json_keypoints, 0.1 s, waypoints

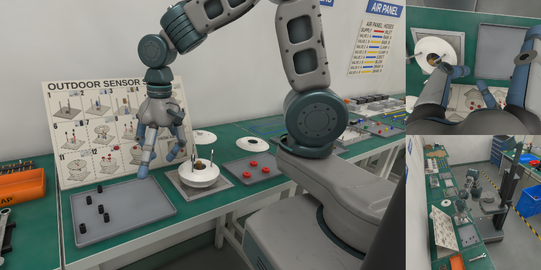R 423 289 107, 0 0 -100, 51 86 0, 27, tips 0 -23 158, 124 0 138, 0 23 157, -124 0 138. Base. Camera -136 396 411, 85 -34 -40, -35 -94 5
{"arm": {"points": [423.0, 289.1, 227.5, 411.0, 268.8, 107.5, 434.6, 309.0, 107.4], "thumb": [0.0, -22.9, 157.5], "index": [123.7, 0.0, 138.5], "middle": [0.0, 22.8, 157.2], "ring": [-124.0, 0.0, 138.1]}, "base": [0.0, 0.0, 0.000]}

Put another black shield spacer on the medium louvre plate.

{"arm": {"points": [404.2, 336.3, 214.4, 393.4, 315.6, 94.4, 415.3, 356.5, 94.4], "thumb": [0.0, -23.0, 157.5], "index": [123.3, 0.0, 138.8], "middle": [0.0, 22.9, 157.2], "ring": [-123.5, 0.0, 138.9]}, "base": [0.1, 0.0, -0.001]}
